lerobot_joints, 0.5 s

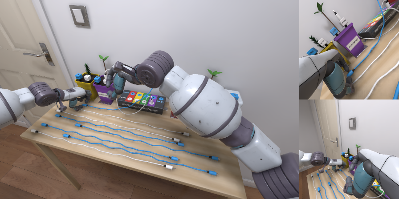R joints 112 19 -61 100 70 -60 54, 728 238 238, -19 55 -82, 84 52 16, 13, tips 24 35 134, 26 82 135, 9 55 93. L joints 116 74 -90 96 65 -34 18, 834 498 5, 24 8 -97, -94 26 -21, 10, tips 24 -36 133, 26 -80 135, 8 -54 93. Torso joints 287. Base. Camera 334 -27 578, 74 18 -65, 25 -97 2
{"right_j1.pos": 112.4, "right_j2.pos": 19.0, "right_j3.pos": -61.3, "right_j4.pos": 100.3, "right_j5.pos": 70.0, "right_j6.pos": -60.4, "right_j7.pos": 53.7, "right_grip.pos": 11, "right_thumb_x.pos": 24.3, "right_thumb_y.pos": 34.9, "right_thumb_z.pos": 133.7, "right_index_x.pos": 26.1, "right_index_y.pos": 82.1, "right_index_z.pos": 135.3, "right_middle_x.pos": 8.8, "right_middle_y.pos": 54.7, "right_middle_z.pos": 93.2, "left_j1.pos": 116.0, "left_j2.pos": 74.4, "left_j3.pos": -89.5, "left_j4.pos": 96.4, "left_j5.pos": 65.0, "left_j6.pos": -34.4, "left_j7.pos": 17.7, "left_grip.pos": 9, "left_thumb_x.pos": 24.5, "left_thumb_y.pos": -36.3, "left_thumb_z.pos": 133.3, "left_index_x.pos": 26.0, "left_index_y.pos": -79.8, "left_index_z.pos": 135.3, "left_middle_x.pos": 8.2, "left_middle_y.pos": -54.4, "left_middle_z.pos": 92.7, "t1.pos": 287.1, "forward.pos": 0.0, "left.pos": 0.0, "turn_left.pos": 0.0}

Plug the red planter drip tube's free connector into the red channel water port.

{"right_j1.pos": 112.5, "right_j2.pos": 17.4, "right_j3.pos": -61.6, "right_j4.pos": 98.9, "right_j5.pos": 69.7, "right_j6.pos": -60.2, "right_j7.pos": 53.3, "right_grip.pos": 11, "right_thumb_x.pos": 24.2, "right_thumb_y.pos": 35.1, "right_thumb_z.pos": 133.6, "right_index_x.pos": 25.9, "right_index_y.pos": 81.8, "right_index_z.pos": 135.7, "right_middle_x.pos": 8.8, "right_middle_y.pos": 54.2, "right_middle_z.pos": 93.1, "left_j1.pos": 115.7, "left_j2.pos": 74.3, "left_j3.pos": -89.5, "left_j4.pos": 96.2, "left_j5.pos": 64.8, "left_j6.pos": -34.2, "left_j7.pos": 17.9, "left_grip.pos": 3, "left_thumb_x.pos": 24.3, "left_thumb_y.pos": -40.6, "left_thumb_z.pos": 133.1, "left_index_x.pos": 27.0, "left_index_y.pos": -74.8, "left_index_z.pos": 135.3, "left_middle_x.pos": 8.1, "left_middle_y.pos": -54.4, "left_middle_z.pos": 92.6, "t1.pos": 286.8, "forward.pos": -0.1, "left.pos": 0.0, "turn_left.pos": 0.0}
